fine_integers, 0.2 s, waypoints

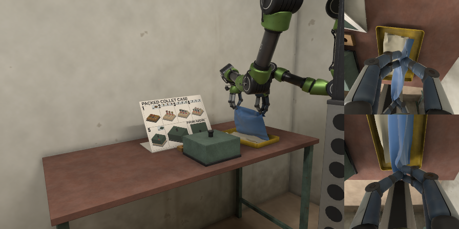R 374 -43 183, 0 0 -100, 6 -100 0, 0, tips 0 -6 144, 12 8 146, -12 8 145. L 566 -41 186, 0 0 -100, 2 -100 0, 0, tips 0 8 143, 12 -9 146, -12 -8 145. Base. Camera -560 1106 474, 84 -50 -20, -52 -85 -4
37417,-4307,18318,31383,893,-6,0,0,-604,14357,1151,772,14572,-1152,777,14498,56636,-4094,18622,-31394,-323,29,0,0,812,14341,1152,-851,14557,-1151,-765,14549,0,0,0

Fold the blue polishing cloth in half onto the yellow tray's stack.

37513,-3947,18009,31384,961,-15,0,0,90,14024,1151,202,14378,-1152,228,14265,56718,-3215,18595,-31458,-393,-46,52,0,223,14104,1151,-255,14328,-1151,-260,14345,-3,-3,4
